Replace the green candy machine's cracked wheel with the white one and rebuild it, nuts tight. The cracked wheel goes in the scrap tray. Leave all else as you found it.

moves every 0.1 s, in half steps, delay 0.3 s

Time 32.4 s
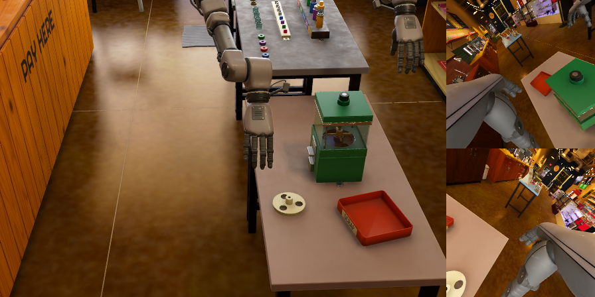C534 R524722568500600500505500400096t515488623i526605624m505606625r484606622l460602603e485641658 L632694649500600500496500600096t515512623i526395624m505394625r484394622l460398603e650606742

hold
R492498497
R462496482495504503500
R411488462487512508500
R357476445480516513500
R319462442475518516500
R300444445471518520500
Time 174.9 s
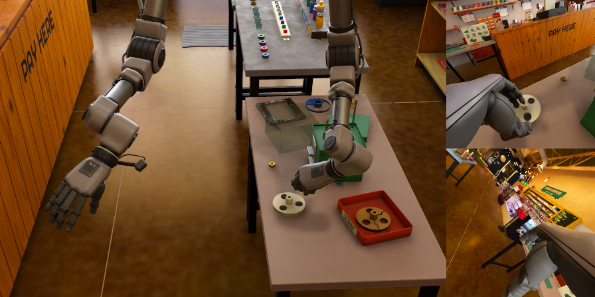C534 R413717496464590476466463413096t515488623i526605624m505606625r484606622l460602603e442669611 L558765583506592539599500485038t515480624i523427625m505427626r489460566l473462559e584680627

L487514504502510498500
L494504501500504500500
hold
hold
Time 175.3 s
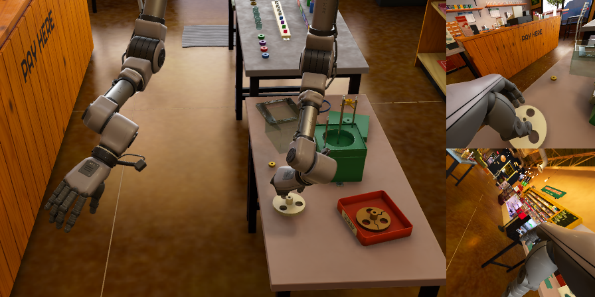C534 R413717496464590476466463413096t515488623i526605624m505606625r484606622l460602603e442669611 L547770586517591537591500459038t515480624i523427625m505427626r489460566l473462559e564681620

hold
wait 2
L502514500
L502528498
L500536498500498502500
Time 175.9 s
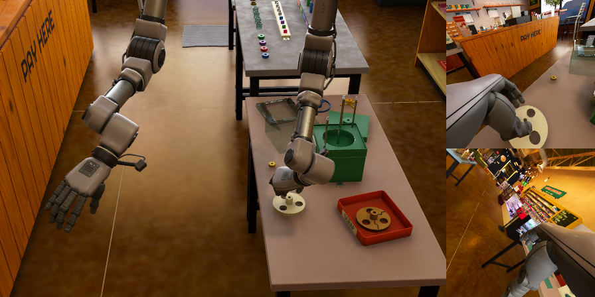C534 R413717496465590476466463413096t515488623i526605624m505606625r484606622l460602603e442669611 L547770586517591537591500458038t515480624i523427625m505427626r489460566l473462559e563681619

L500540498t500498500m500503499
L502532500t500495500i500504500m500506499
L500520500
Lt500496500i500504500m500504500
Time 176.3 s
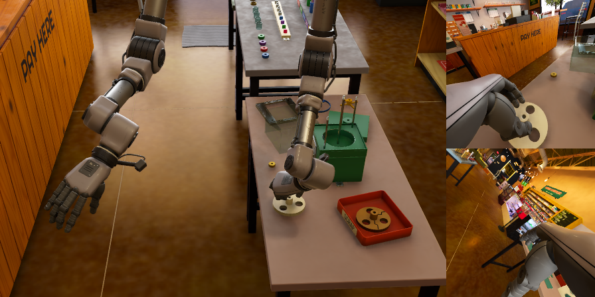C534 R413717496464590476466463413096t515488623i526605624m505606625r484606622l460602603e442669611 L547775586516591537591500459038t515480624i523427625m505427626r489460566l473462559e562680615

Lt500496500i500504500m500504500
L500500500t500496500i500504500m500504500
Lt500496500i500504500m500504500
Lt500496500i500504500m500504500
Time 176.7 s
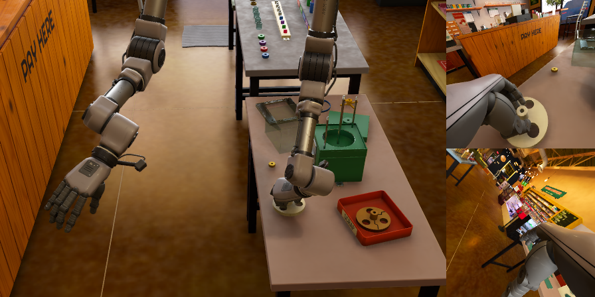C534 R413717496464590476466463413096t515488623i526605624m505606625r484606622l460602603e442669611 L547780586516591537591501459028t515475624i522431625m505433625r489460566l473462559e562679609

Lt500496500i500504500m500504500
Lt500501500i500504500m500499500
Lt500498500i500499500m500501500
Lt500491497i500502499m500504498r500500499l500500499
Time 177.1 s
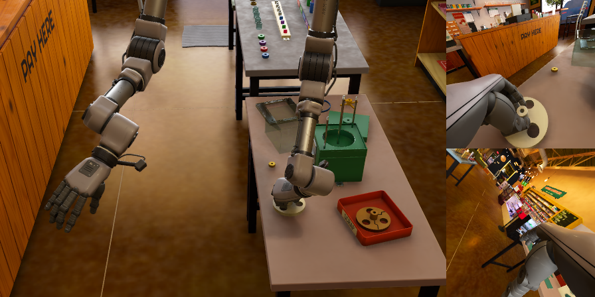C534 R413717496465590476466463413096t515488623i526605624m505606625r484606622l460602603e442669611 L547780586516591537591501459019t515471624i522436625m505437625r489460566l473462559e562679609

Lt501485496i500504499m500506498r500500497l500500497
Lt501489497
Lt501489497i500506498m500506498r500500497l500500498
L500498500r500500497l500500498
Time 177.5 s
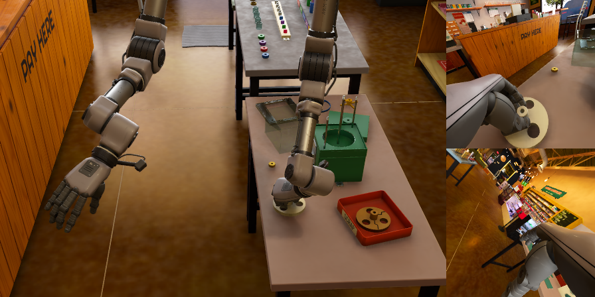C534 R413717496465590476466463413096t515488623i526605624m505606625r484606622l460602603e442669611 L547780586516591537591501459017t515470625i522437625m505438625r489460566l473462559e562679609

L500486500r500500497l500500498
L500470498500498498500t501488497r500500497l500500498
L505444493500492500500
L512418488500484500500t501487496m500507497r500499497l500499498
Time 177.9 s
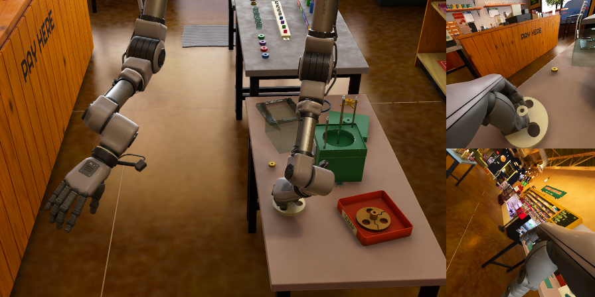C534 R413717496465590476466463413096t515488623i526605624m505606625r484606622l460602603e442669611 L547780586516591537591501459016t515469624i522438625m505438625r489460562l473462556e562679609

L524408477500476500500t501486495i499507498l500499498
L532406466502470500500t502484495m500508497r500499498l500499498
L539410457502468500500r500499498
L542416454502464500500r500499499l500499499
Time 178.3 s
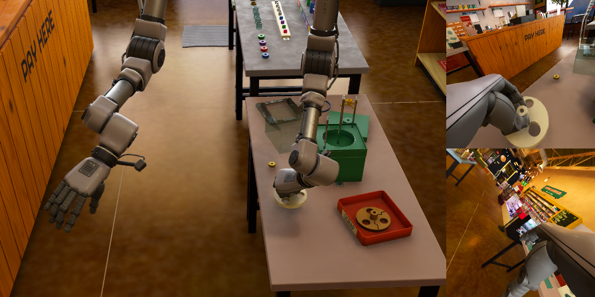C534 R413717496465590476466463413096t515488623i526605624m505606625r484606622l460602603e442669611 L548766584513592538594500467015t515468624i522437625m505438625r488459558l473462553e569681624

L544422452502462500500
L544428452502464500500
L544434450500464502500
L546436448500462502500
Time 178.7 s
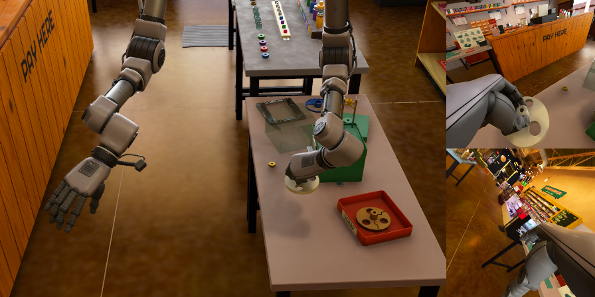C534 R413717496465590476466463413096t515488623i526605624m505606625r484606622l460602603e442669611 L555749576505592540599500488015t516468624i522437625m505438625r488458556l472461551e582680627

L548440451502462500500
L548440449502462500500
L549442447500462502500
L549444447500462502500
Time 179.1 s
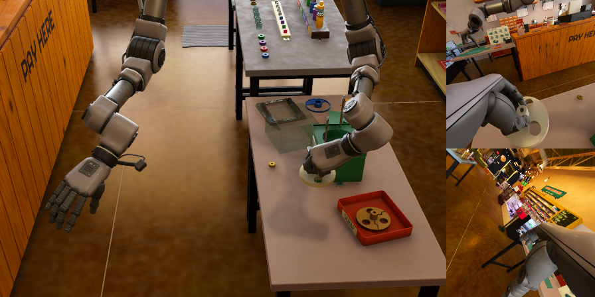C534 R413717496465590476466463413096t515488623i526605624m505606625r484606622l460602603e442669611 L564734566494591540599500515015t516468624i522437625m505438625r488458556l472460551e602674625

L551444443500462500500t500486495m500509496r500499500
L556444440500464500500
L558444436500466500500
L559448434500468500500
